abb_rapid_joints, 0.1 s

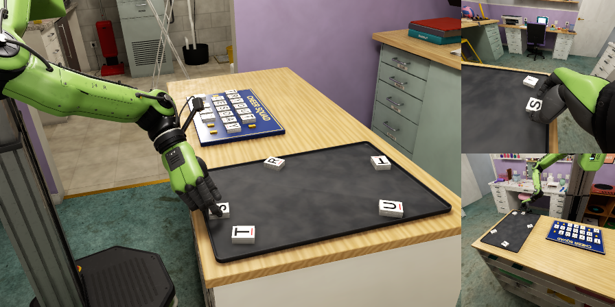R joints -37 56 105 -74 155, 277 -556 911, 44 -20 -88, -39 -92 2, 23, tips 15 20 124, 15 74 125, 7 44 74, -10 40 66. Torso joints 850. Base. Camera 58 -1112 1344, 37 80 -48, 89 -45 -7
MoveAbsJ [-36.8,56.0,104.7,-74.4,155.2], vmax, fine, tool0;
g_MoveTo 23.2;
Set_thumb [15.1,20.5,124.0];
Set_index [15.4,73.6,125.0];
Set_middle [6.5,43.8,73.7];
Set_ring [-10.0,40.3,65.7];
Set_torso [849.5];
Set_base [0.0,0.0,0.0];

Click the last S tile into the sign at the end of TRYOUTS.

MoveAbsJ [-35.4,54.2,102.7,-73.0,153.2], vmax, fine, tool0;
g_MoveTo 17.4;
Set_thumb [15.1,24.0,124.0];
Set_index [15.4,70.2,125.0];
Set_middle [6.5,43.8,73.8];
Set_ring [-10.2,40.3,66.3];
